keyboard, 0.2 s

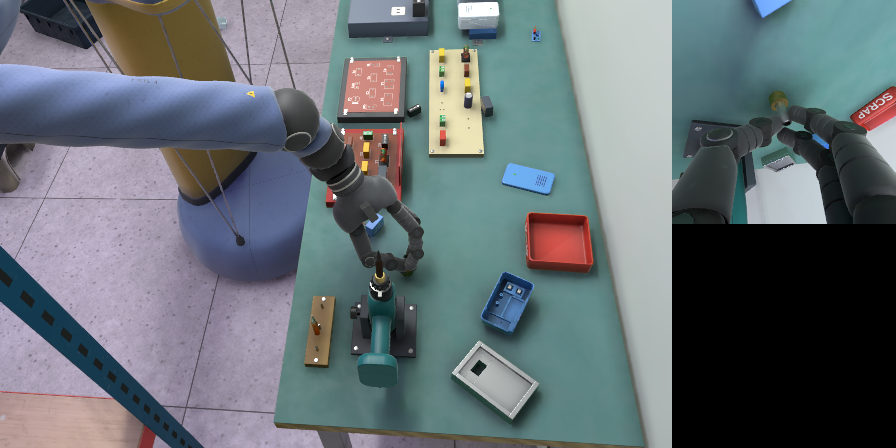R 31 883 563, 48 82 -31, 84 -33 42, 0, tips 0 -13 176, 15 13 178, -15 2 175. Base. Camera 1712, -8 80 59, 99 10 0

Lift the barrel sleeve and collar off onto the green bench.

> f4 w1
